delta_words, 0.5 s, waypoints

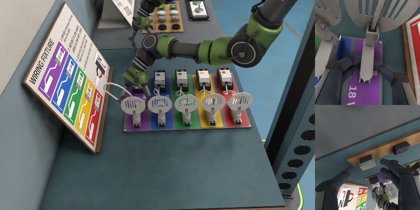R -92 730 1174, 5 79 -62, 97 -20 -17, 59, tips 0 -38 146, 12 37 147, -12 37 147. L -101 724 748, -1 82 -58, -100 -4 -3, 20, tips 0 17 145, 12 -19 146, -12 -20 146. Base. Camera 764, -2 69 73, 100 3 0

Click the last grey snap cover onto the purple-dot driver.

R right 0 close 39t500520500i500481500m500480500 L up 8 away 5 tipaway 0 open 10t500506500i500494500m500494500
